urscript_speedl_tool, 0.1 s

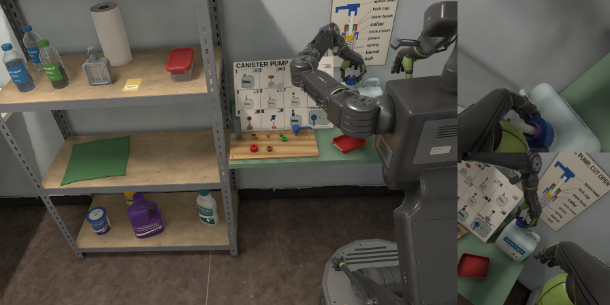R 514 663 1096, 0 100 0, -4 0 100, 96, tips 15 -12 123, 21 106 124, 4 106 125, -13 107 122, -28 104 102. L 440 820 1384, 0 100 2, -99 0 11, 38, tips 16 -20 124, 25 -74 126, 6 -73 125, -10 -43 56, -22 -42 51. Base. Camera 1742, -6 65 76, 100 9 0

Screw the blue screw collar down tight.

speedl(in_tool([0.000, 0.000, 0.000, 0.00, 0.00, 0.00]), a=5) # right
rq_move(0) # right
set_thumb([0.000, 0.000, 0.000]) # right
set_index([0.000, 0.000, 0.000]) # right
set_middle([0.000, 0.000, 0.000]) # right
set_ring([0.000, 0.000, 0.000]) # right
set_little([0.000, 0.000, 0.000]) # right
speedl(in_tool([0.000, 0.000, 0.000, 0.00, 0.00, 0.00]), a=5) # left
rq_move(193) # left
set_thumb([0.000, 0.000, 0.000]) # left
set_index([0.000, 0.000, 0.000]) # left
set_middle([0.000, 0.000, 0.000]) # left
set_ring([0.000, 0.000, 0.000]) # left
set_little([0.000, 0.000, 0.000]) # left
set_base([0.000, 0.000, 0.00])
